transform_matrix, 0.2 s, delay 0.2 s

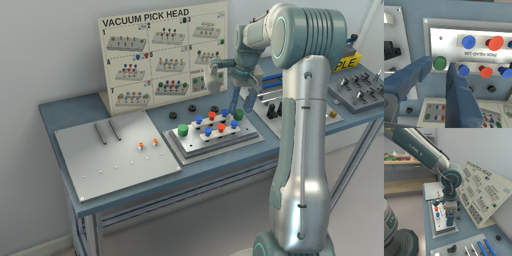R 551 -257 53, 2 -1 -100, 29 96 -1, 34. Camera -151 403 824, 60 -44 -67, -51 -86 11
matrix: -0.956 0.293 0.016 0.551 0.292 0.956 -0.010 -0.257 -0.019 -0.005 -1.000 0.053; gripper: 0.034

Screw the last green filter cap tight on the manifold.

matrix: -0.858 -0.514 0.014 0.536 -0.514 0.858 0.001 -0.259 -0.013 -0.006 -1.000 0.053
